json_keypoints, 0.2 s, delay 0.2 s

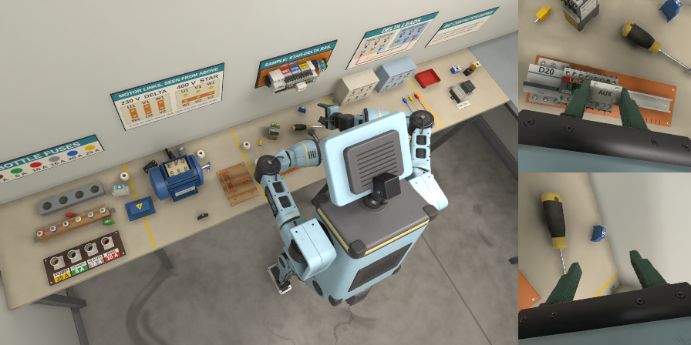R 615 -233 137, 74 1 -67, 67 -7 74, 75. L 478 -84 110, 50 -1 -87, 0 -100 1, 43. Base. Camera -41 650 1560, 30 -29 -91, -43 -89 14
{"right": {"points": [525.5, -233.6, 216.9, 583.0, -229.2, 101.5, 646.2, -235.8, 171.7]}, "left": {"points": [417.7, -82.9, 214.3, 477.9, -115.1, 110.8, 477.7, -52.5, 110.2]}, "base": [0.0, 0.0, 0.000]}

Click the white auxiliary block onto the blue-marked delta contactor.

{"right": {"points": [525.5, -233.6, 216.8, 583.1, -229.2, 101.5, 646.3, -235.9, 171.6]}, "left": {"points": [415.4, -82.7, 211.8, 475.5, -110.0, 108.1, 475.4, -57.4, 107.6]}, "base": [0.0, -0.1, 0.000]}
